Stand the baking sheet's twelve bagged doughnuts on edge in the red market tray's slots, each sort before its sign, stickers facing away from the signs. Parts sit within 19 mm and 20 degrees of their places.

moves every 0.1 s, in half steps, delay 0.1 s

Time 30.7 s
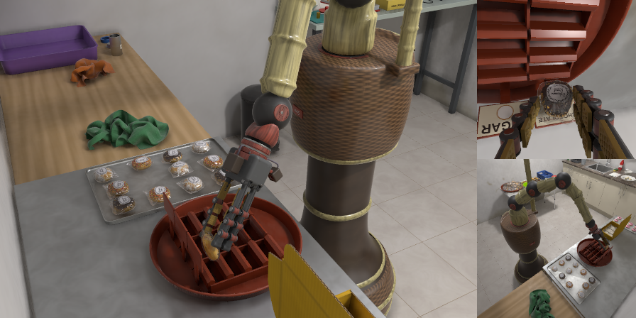C532 R489666441457573447560479423046e547532537

hold
R500496506
hold
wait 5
R502508501
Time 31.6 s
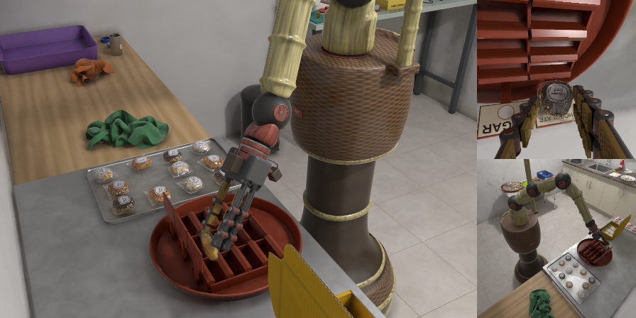C532 R489666442457573447560479423046e546532537

R502522499
R502534501
R501534502
R501528504500498500500
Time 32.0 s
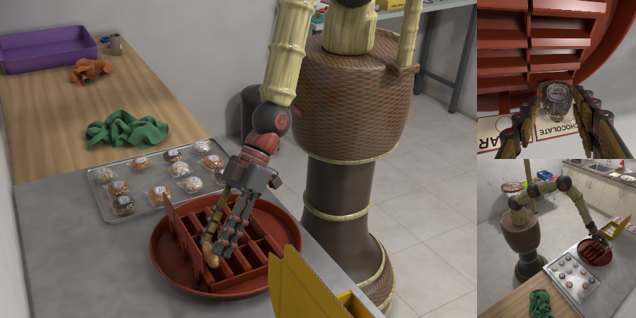C532 R489672441457573447560479422046e546535536

R502522506501498498500
R502516508503498495500
R503508505502496493521
R503504505
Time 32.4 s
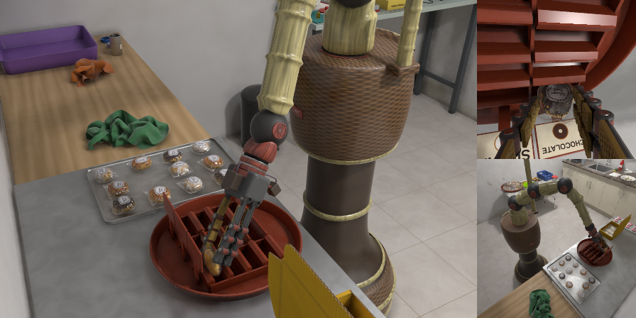C532 R489677441459575448560479423046e545539534

R501498504
hold
hold
hold
